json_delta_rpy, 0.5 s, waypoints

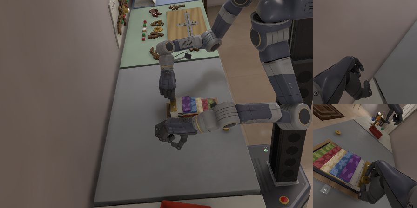R 441 5 62, 0 -1 -100, 4 100 -1, 16, tips 17 25 107, 17 69 108, 7 43 74, -10 40 65, -21 39 59. L 468 437 192, 53 10 -84, -82 29 -49, 18, tips 17 -24 107, 17 -70 108, 6 -44 74, -10 -40 66, -21 -39 60. Base. Camera 390 1211 944, 9 -80 -60, -99 -1 -14

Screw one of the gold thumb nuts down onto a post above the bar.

{"right": {"position": {"x": 0.1, "y": 0.9, "z": 1.4}, "rotation": {"roll": 0.0, "pitch": 0.4, "yaw": 60.3}, "thumb": {"thumb_x": 0.0, "thumb_y": -0.6, "thumb_z": 0.3}, "index": {"index_x": 0.0, "index_y": 0.1, "index_z": 0.0}, "middle": {"middle_x": 0.0, "middle_y": 0.3, "middle_z": -0.2}, "ring": {"ring_x": 0.0, "ring_y": 0.0, "ring_z": 0.7}, "little": {"little_x": 0.1, "little_y": 0.1, "little_z": -0.2}}, "left": {"position": {"x": -0.4, "y": 0.1, "z": 0.1}, "thumb": {"thumb_x": 0.0, "thumb_y": 0.0, "thumb_z": 0.1}, "index": {"index_x": -0.2, "index_y": 0.4, "index_z": -0.8}, "middle": {"middle_x": 0.0, "middle_y": -0.2, "middle_z": -0.6}, "ring": {"ring_x": -0.1, "ring_y": 0.1, "ring_z": -0.4}, "little": {"little_x": 0.5, "little_y": -0.1, "little_z": -0.4}}, "base": {"forward": -0.1, "left": 0.0, "turn_left": 0.0}}
